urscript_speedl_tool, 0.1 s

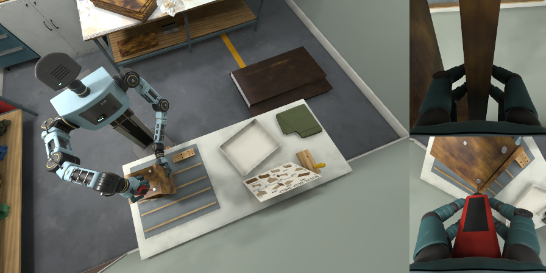R -336 823 25, 19 98 -8, 52 -3 85, 35, tips 19 -27 129, 19 24 129, -19 25 130, -19 -24 130. L -317 1142 121, 33 0 -94, 94 -5 33, 9, tips 19 12 130, 19 -13 131, -19 -13 131, -19 12 131. Base. Camera 1335, -4 94 34, 100 4 0

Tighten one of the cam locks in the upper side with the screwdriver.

speedl(in_tool([0.014, 0.012, 0.028, 0.00, 0.00, 0.00]), a=5) # right
rq_move(210) # right
set_thumb([0.000, 0.000, 0.000]) # right
set_index([0.000, 0.000, 0.000]) # right
set_middle([0.000, 0.000, 0.000]) # right
set_ring([0.000, 0.000, 0.000]) # right
speedl(in_tool([0.000, 0.000, 0.000, 0.00, 0.00, 0.00]), a=5) # left
rq_move(255) # left
set_thumb([0.000, 0.000, 0.000]) # left
set_index([0.000, 0.000, 0.000]) # left
set_middle([0.000, 0.000, 0.000]) # left
set_ring([0.000, 0.000, 0.000]) # left
set_base([0.000, 0.000, 0.00])
